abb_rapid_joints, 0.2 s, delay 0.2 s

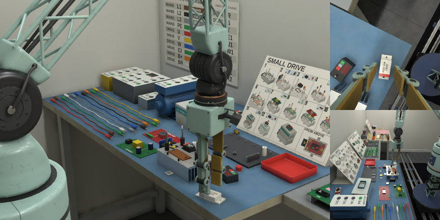R joints 0 43 133 -1 3 74, 584 2 55, 0 0 -100, -96 -30 0, 50. Torso joints 191. Base. Camera -235 -977 734, 53 78 -34, 82 -57 -3
MoveAbsJ [-0.2,43.5,133.1,-0.8,3.2,73.8], vmax, fine, tool0;
g_MoveTo 50.2;
Set_torso [191.2];
Set_base [0.0,0.0,0.0];

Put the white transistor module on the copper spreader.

MoveAbsJ [-0.2,46.0,133.0,-2.7,0.7,75.7], vmax, fine, tool0;
